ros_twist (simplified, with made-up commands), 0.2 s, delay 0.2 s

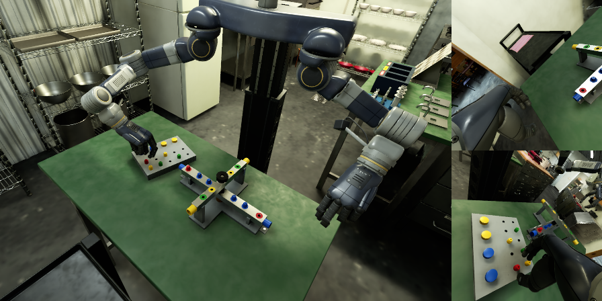R 407 -255 929, 0 0 -100, -35 94 0, 33, tips 15 23 125, 24 71 125, 7 71 125, -10 40 66, -21 39 59. L 442 377 1059, 0 -1 -100, -94 35 -1, 37, tips 15 -21 125, 23 -72 125, 6 -73 125, -10 -40 66, -21 -39 60. Base. Camera 881 301 1527, -69 -33 -64, -48 88 6

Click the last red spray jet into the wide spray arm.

right_twist: {linear: {x: 0.001, y: -0.003, z: -0.073}, angular: {x: -0.01, y: -0.02, z: 0.02}}
right_gripper: {position: 0.019}
right_thumb: {thumb_x: 0.000, thumb_y: 0.011, thumb_z: 0.000}
right_index: {index_x: 0.000, index_y: -0.012, index_z: 0.000}
right_middle: {middle_x: 0.000, middle_y: -0.014, middle_z: 0.000}
right_ring: {ring_x: 0.000, ring_y: 0.000, ring_z: 0.000}
right_little: {little_x: 0.000, little_y: 0.000, little_z: 0.000}
left_twist: {linear: {x: 0.000, y: 0.000, z: 0.000}, angular: {x: 0.00, y: 0.00, z: 0.00}}
left_gripper: {position: 0.037}
left_thumb: {thumb_x: 0.000, thumb_y: 0.000, thumb_z: 0.000}
left_index: {index_x: 0.000, index_y: 0.000, index_z: 0.000}
left_middle: {middle_x: 0.000, middle_y: 0.000, middle_z: 0.000}
left_ring: {ring_x: 0.000, ring_y: 0.000, ring_z: 0.000}
left_little: {little_x: 0.000, little_y: 0.000, little_z: 0.000}
cmd_vel: {linear: {x: 0.000, y: 0.000}, angular: {z: 0.00}}
